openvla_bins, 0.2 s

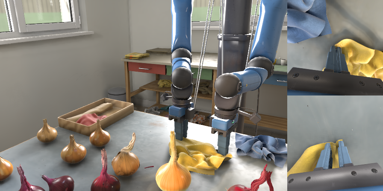R 141 150 940, 4 95 30, 66 -25 71, 19. L 263 181 828, 3 95 31, -64 25 -72, 2. Base. Camera 452, -3 -95 -31

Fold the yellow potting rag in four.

128 128 128 129 128 127 35 128 128 128 128 128 128 8 128 128 128
